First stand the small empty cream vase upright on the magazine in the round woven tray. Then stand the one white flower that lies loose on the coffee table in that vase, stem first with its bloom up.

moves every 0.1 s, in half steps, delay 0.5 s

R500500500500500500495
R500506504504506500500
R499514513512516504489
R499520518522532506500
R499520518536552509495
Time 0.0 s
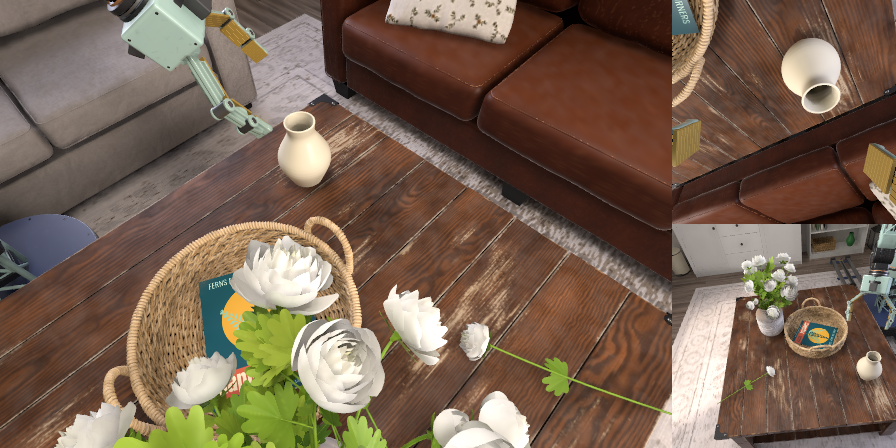C555 R459611397553583519488485598176e390425380

R499520518545564510500
R500520517548566511500
R498520516548566513494
R498518516548566513500
R499518518550566512494
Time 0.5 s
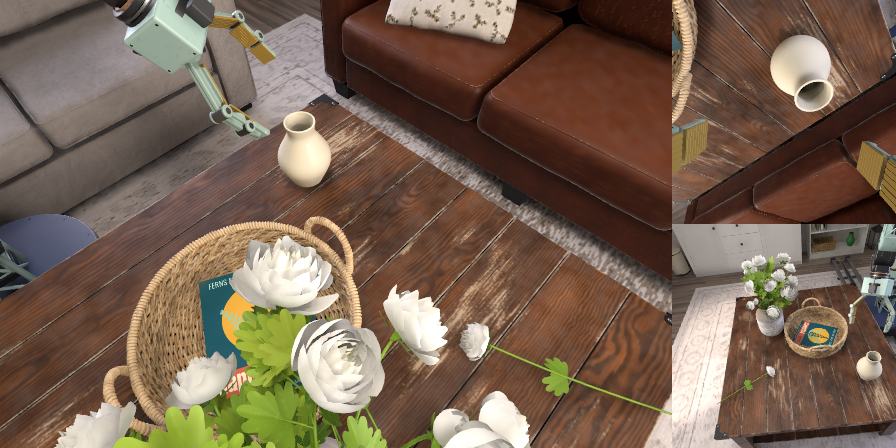C555 R458614400553582520506473596162e391427382

R500520517550566512500
R500520517550564512495
R500518517552564511500
R500518515552564511494
R498520516553564513500
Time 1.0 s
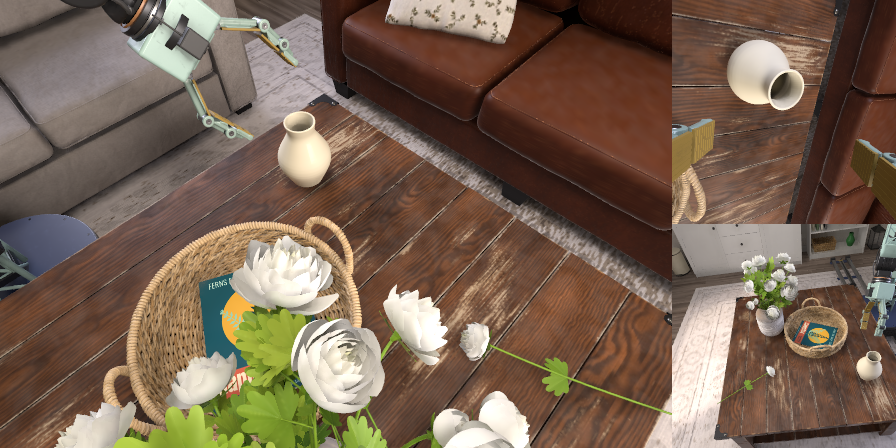C555 R458619405557580521561442554151e395434385

R499520518553562513494
R499518518553562513500
R499520518555562512500
R499518518555560512495
R500520517552558511500
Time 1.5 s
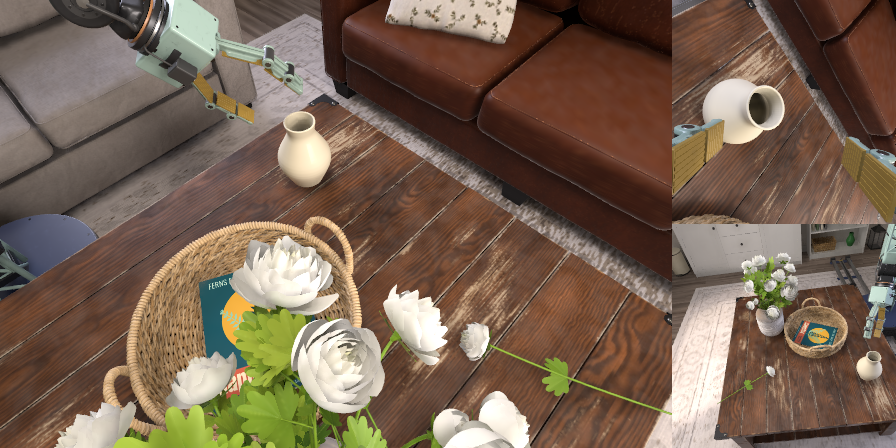C555 R458624410561576523578445471137e399443390

R499522518545548510494
R499522518533532506500
R501516513519518503500
R499508507
hold
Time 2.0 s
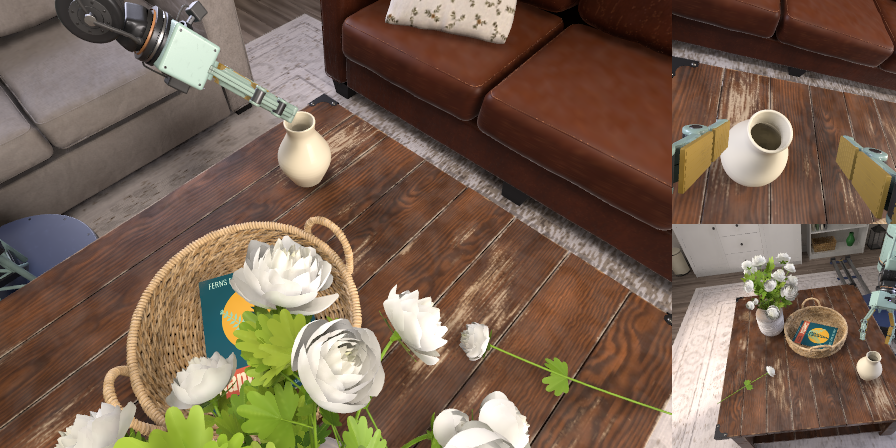C555 R458629414565572523548483414126e402450395

R500498500500498500500
hold
hold
R507512501500500500497
R515528505500500500492
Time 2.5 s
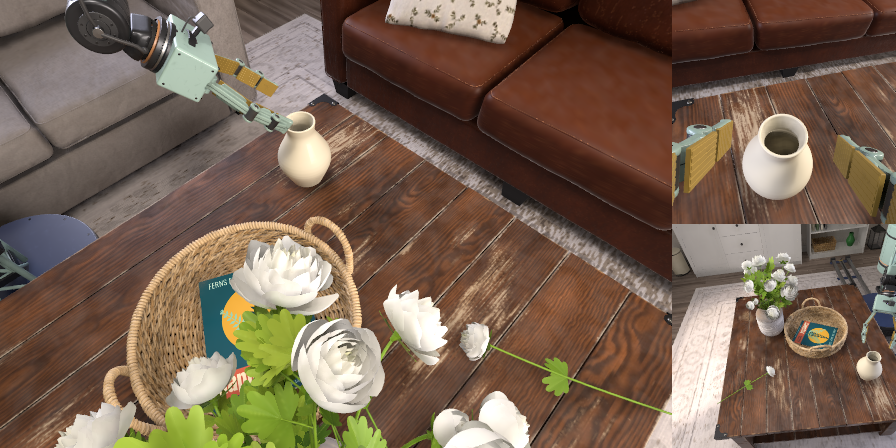C555 R457633417567571523533500406120e403455398

R525546509
R530556511500500500490
R535554512
R530546511500500500491
R525532509
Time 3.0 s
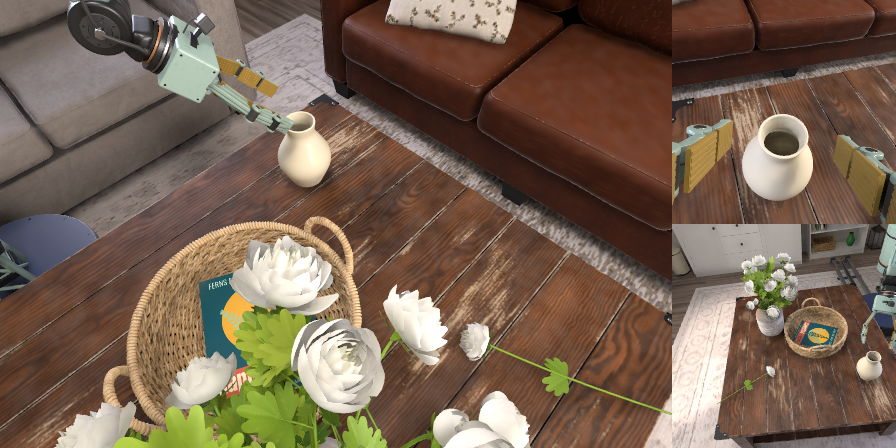C555 R459634417567571524534500406117e404456398

R518524508
R510512504
hold
R500500500
R500498500500500500461
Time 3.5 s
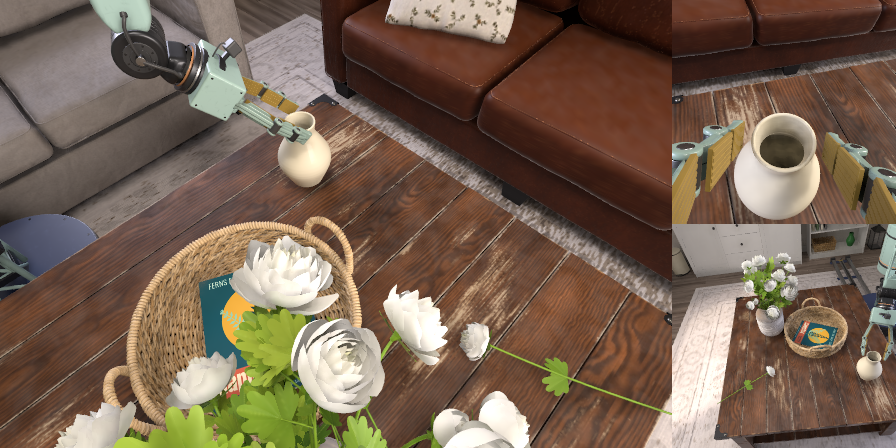C555 R467647420566571524534500406094e408468399

R500500500
hold
hold
hold
hold
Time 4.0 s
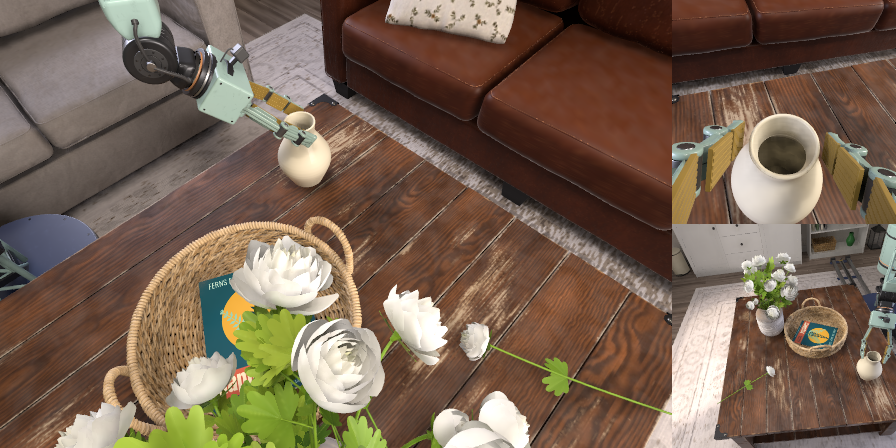C555 R469650421566571524534500406094e409472400

R500498500
R500488500
R500474500
R500454500
R500444500
R498446501
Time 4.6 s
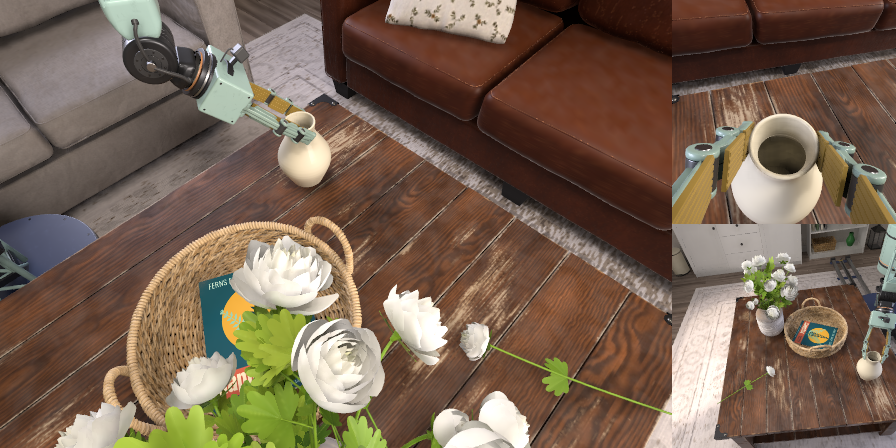C555 R469650421566571524534500406073e409472400

R500458500
R500476500
hold
hold
hold
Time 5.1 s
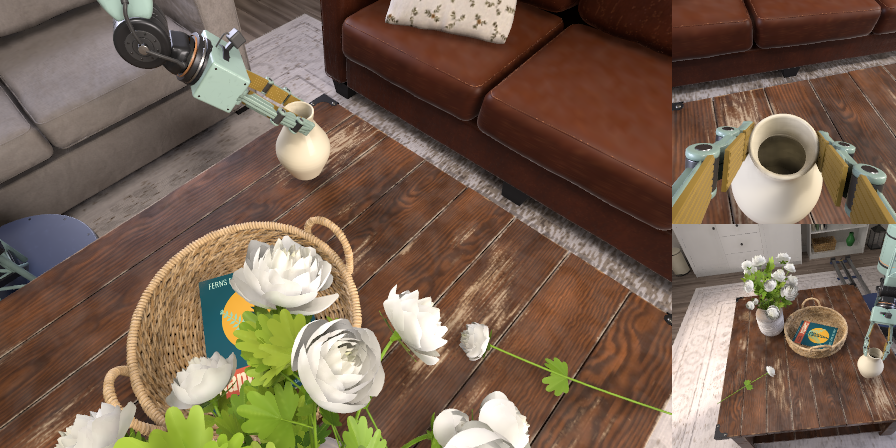C555 R469641421566571524534500406073e406464400

R498482490
R495466478500502500500
R490446459500504500500
R486436443500506500500
R480428428500510500500
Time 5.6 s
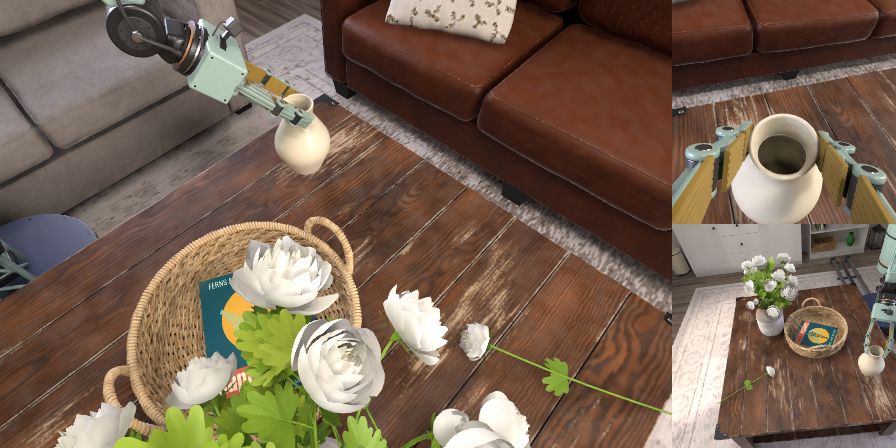C555 R469637421566571524534500406073e405459399

R472432419500514500500
R465446408500518500500
R459460404500520500500
R457474403500520500500
R451484401498520501500
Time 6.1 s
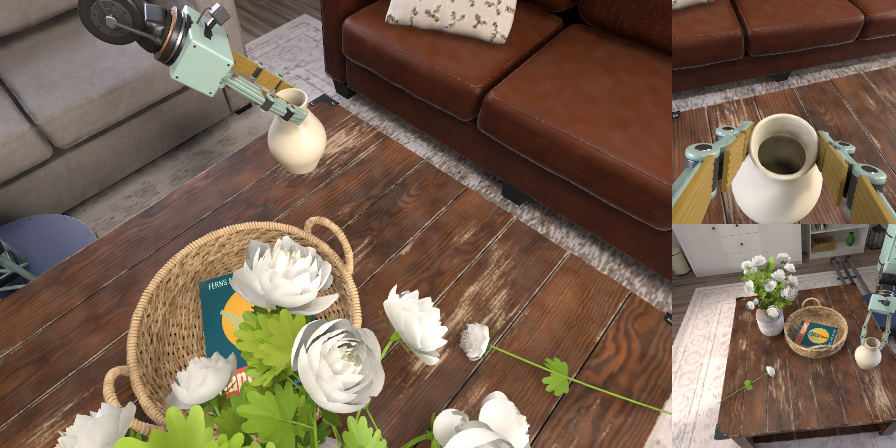C555 R466626411567571522531500405073e402450394

R453492398498520501500
R456498397500520500500
R464500394500520500500
R471500391500520500500
R479498390499520503500
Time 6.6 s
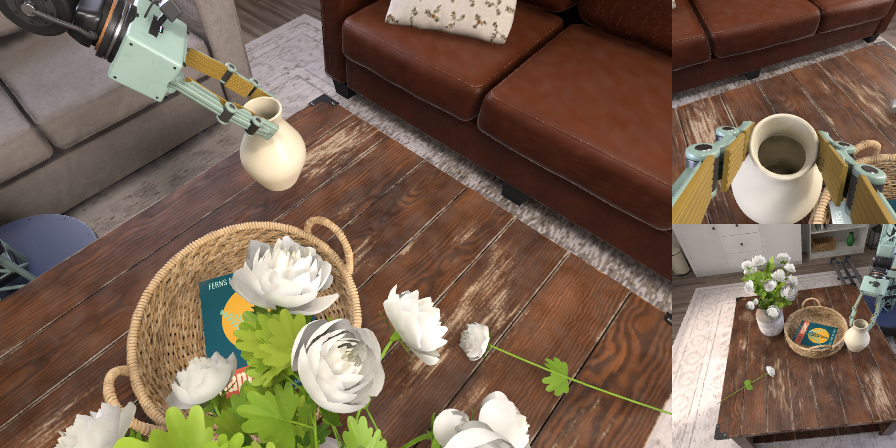C555 R456615387570571511515500401073e397437379

R489498388499520503500
R500496388498520501500
R506496387497520499500
R511498388498518501500
R512502390500520500500
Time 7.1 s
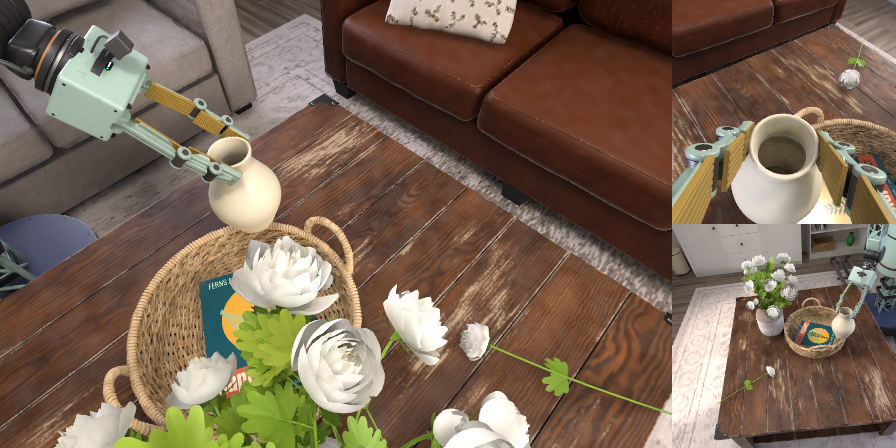C555 R446615357571570498497501400073e396437357

R513520398499522498500
R511546414497522499500
R506576446497520499500
R500594474499516498500
R498590494497510499500
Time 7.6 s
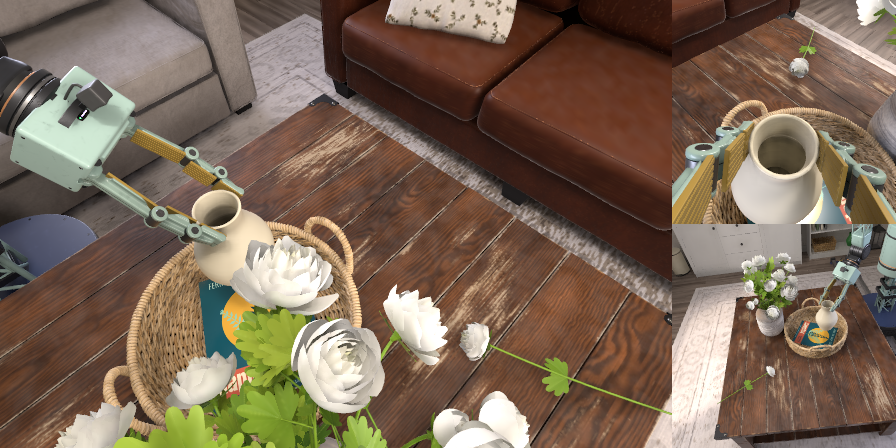C555 R448615327569571487480501402073e393437338

R498572501498506501500
R497548503
R499532503
R497522503
R499514503
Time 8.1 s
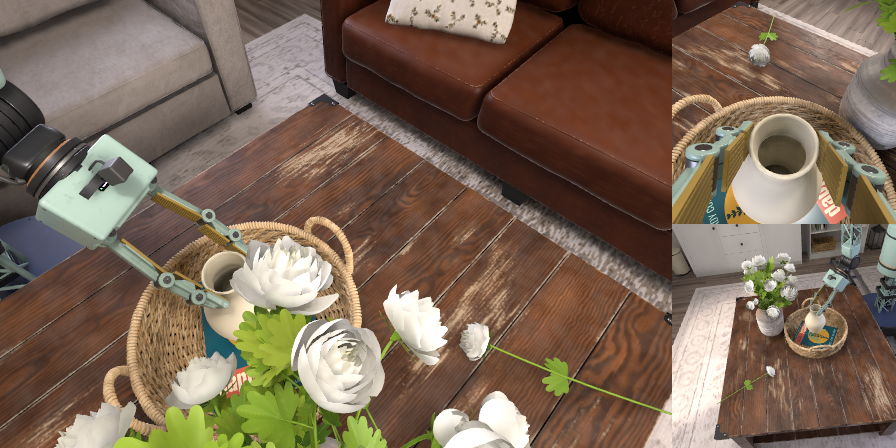C555 R450635314567571476467500406073e401457332

hold
R498500501
hold
hold
R500500500500500500531
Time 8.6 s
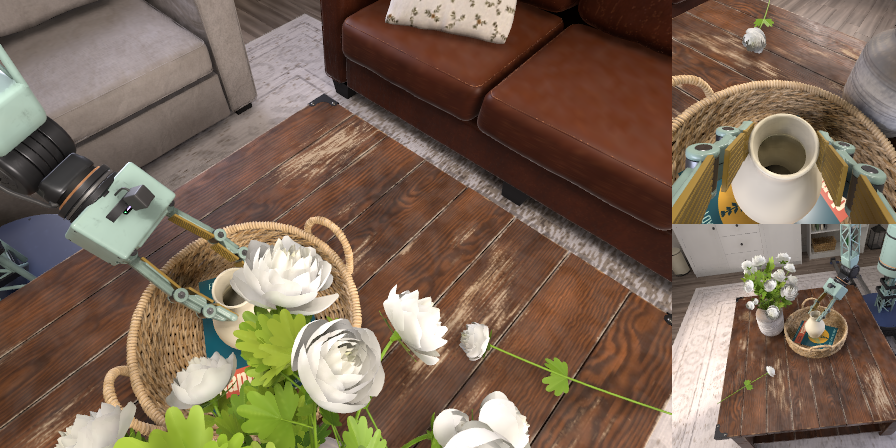C555 R450644314566571475465500406073e404467332

hold
hold
hold
hold
hold
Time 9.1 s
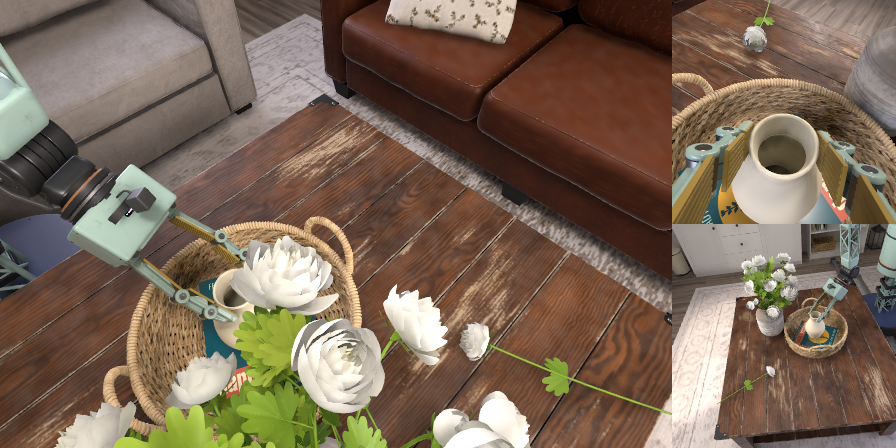C555 R450645314566571475465500406073e404467332

R498498501
R493490503
R485476506
R472456511
R462440513
R460434514
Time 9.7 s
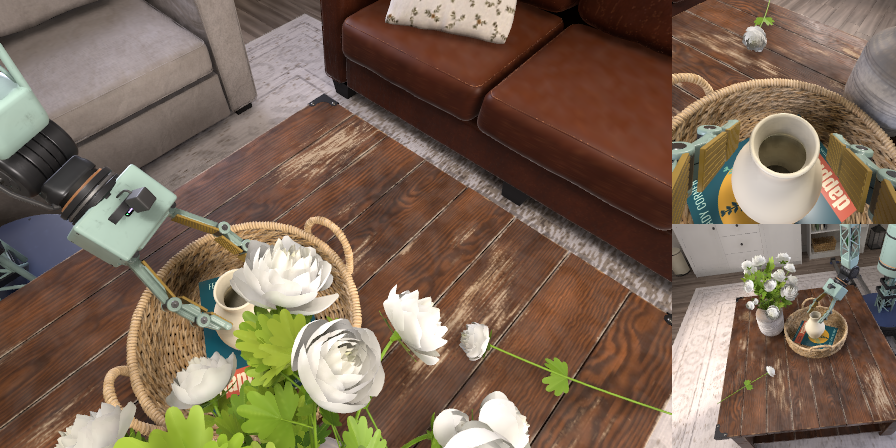C555 R450644314566571475465500406104e404467332

R466438512
R474452510
R483468507
R494484502
hold
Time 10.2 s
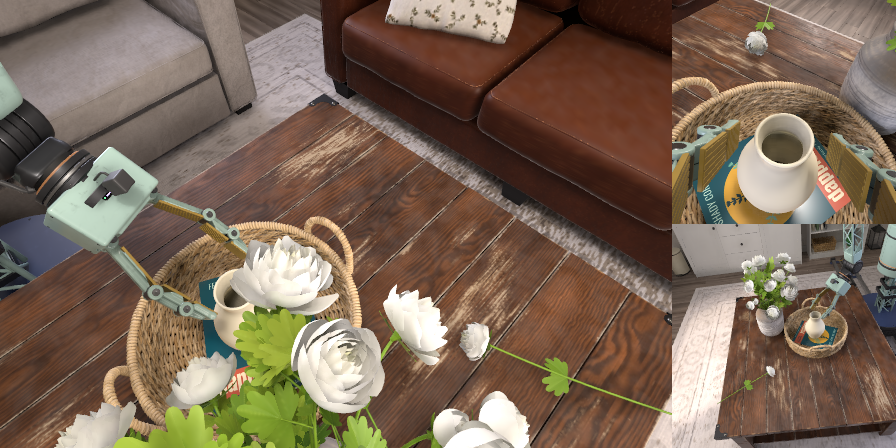C555 R444636316566571475465500406104e402459333

hold
hold
R498500501
B505500500
B513500500
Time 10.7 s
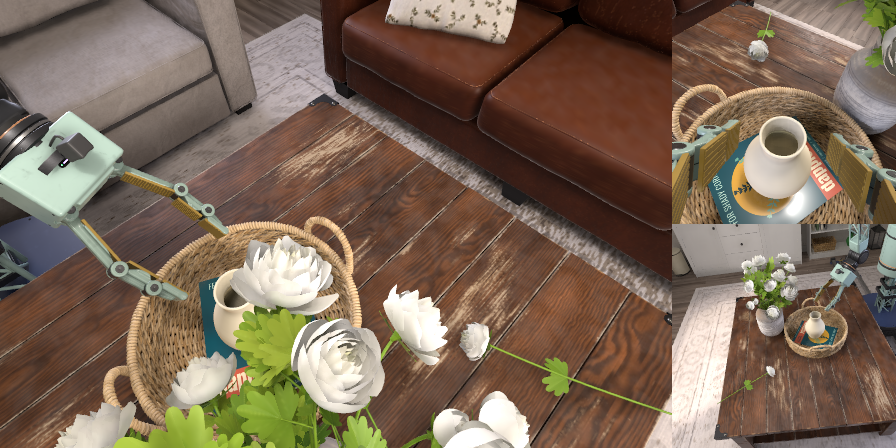C555 R438624318566571475465500406104e397447335

B524500500
B534500500
B542500500
B549500500
B555500500
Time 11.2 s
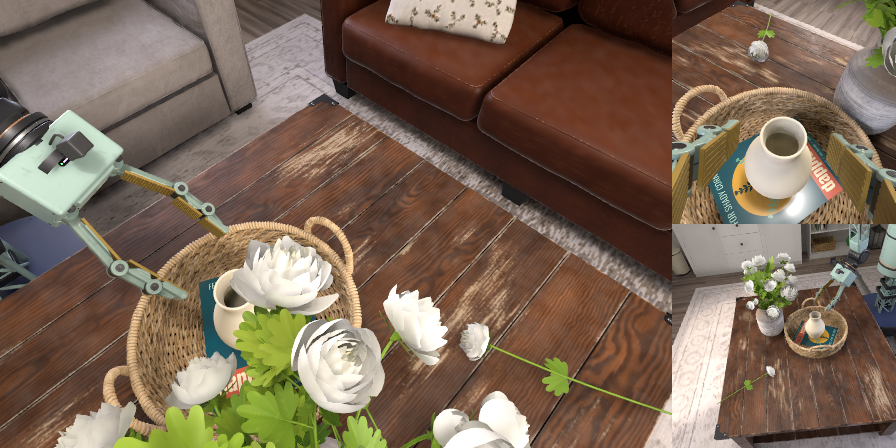C555 R439624319566571476465500406104e398448335

B560500500
B564500500
B566500500
B566500500
B564500500
